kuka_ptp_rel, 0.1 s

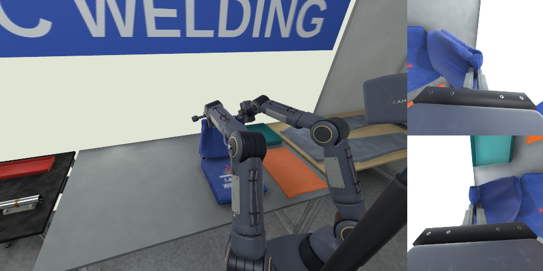R joints -31 44 -21 56 -21 40 -68, 733 -88 1129, 75 2 -66, -66 -1 -75, 6. L joints -37 44 -43 59 25 38 -101, 729 92 1129, 74 -21 -64, 66 1 75, 8. Torso joints 470. Base. Camera -129 413 1614, 80 -27 -54, -30 -95 3

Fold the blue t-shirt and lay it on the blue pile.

R: PTP_REL {A1 -0.85, A2 -0.78, A3 -0.81, A4 3.09, A5 -0.71, A6 -2.00, A7 1.27}
R: GRIP(4.1)
L: PTP_REL {A1 -0.66, A2 -1.03, A3 0.31, A4 3.16, A5 -0.11, A6 -2.14, A7 -0.66}
L: GRIP(4.2)
